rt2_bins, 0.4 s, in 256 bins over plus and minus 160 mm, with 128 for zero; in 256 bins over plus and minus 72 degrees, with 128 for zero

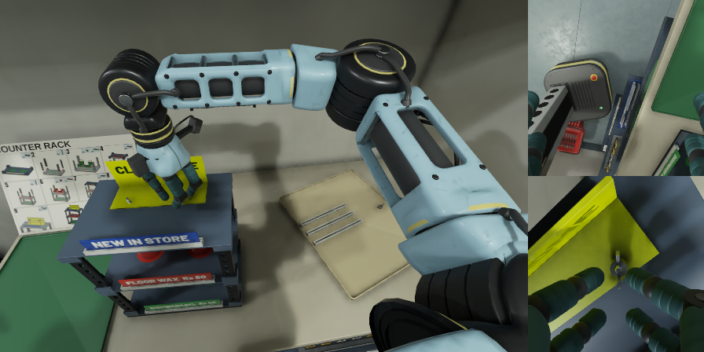R 483 -67 1220, 3 -1 -100, -91 -41 -2, 15, tips 19 -16 131, 19 15 131, -19 16 131, -19 -16 131. L 333 402 1121, -1 -9 -100, 99 -17 0, 112, tips 19 66 131, 19 -66 131, -19 -66 131, -19 66 131. Base. Head -32 44. Camera 123 -41 1576, 61 -38 -70, -53 -85 0

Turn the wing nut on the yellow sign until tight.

0 122 116 129 126 129 217 219 128 128 128 128 128 128 128 128 128 128 128 128 128 128 128 128 128 128 0 128 128 128 128 128 128 128 128 128 128 128 128 128 128 128 128 128
